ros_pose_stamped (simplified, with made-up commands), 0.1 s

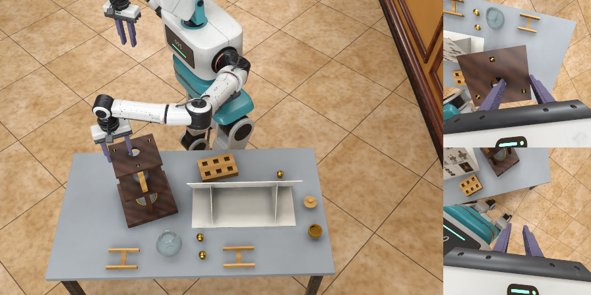R 291 -141 505, 0 0 -100, 56 -83 0, 32. L 549 208 341, 0 0 -100, 96 -27 0, 67. Base. Camera 806 1252 1655, -34 -51 -79, -81 58 -2
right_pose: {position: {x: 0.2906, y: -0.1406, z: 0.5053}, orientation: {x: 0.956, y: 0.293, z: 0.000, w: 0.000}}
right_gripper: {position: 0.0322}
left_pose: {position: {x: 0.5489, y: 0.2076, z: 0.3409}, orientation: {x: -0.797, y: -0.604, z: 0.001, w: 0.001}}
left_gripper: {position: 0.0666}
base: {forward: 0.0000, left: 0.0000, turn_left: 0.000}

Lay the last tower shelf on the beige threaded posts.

right_pose: {position: {x: 0.2905, y: -0.1406, z: 0.5054}, orientation: {x: 0.956, y: 0.293, z: 0.000, w: 0.000}}
left_pose: {position: {x: 0.5489, y: 0.2076, z: 0.3359}, orientation: {x: -0.797, y: -0.604, z: 0.002, w: 0.002}}
left_gripper: {position: 0.0567}
